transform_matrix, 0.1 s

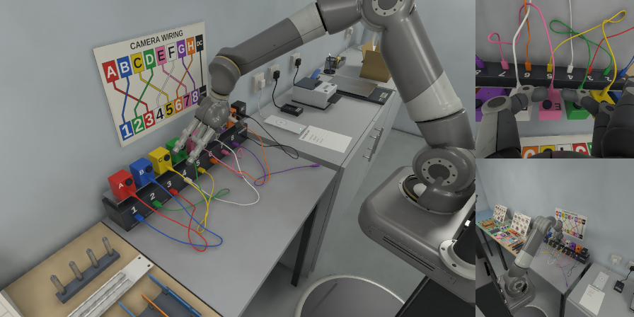R 660 275 1029, 24 16 -96, -28 96 9, 21, tips 0 -23 158, 30 125 157, 0 21 160, -30 124 158. Base. Camera 1 726 1558, 59 -54 -60, -67 -75 1
matrix: -0.929 -0.283 0.238 0.660 -0.251 0.955 0.157 0.275 -0.271 0.086 -0.959 1.029; gripper: 0.021; thumb: 0.000 -0.023 0.158; index: 0.030 0.125 0.157; middle: 0.000 0.021 0.160; ring: -0.030 0.124 0.158
base: 0.000 0.000 0.000

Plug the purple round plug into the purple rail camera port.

matrix: -0.941 -0.248 0.231 0.651 -0.218 0.965 0.148 0.264 -0.260 0.089 -0.962 1.031; gripper: 0.020; ring: -0.030 0.125 0.157
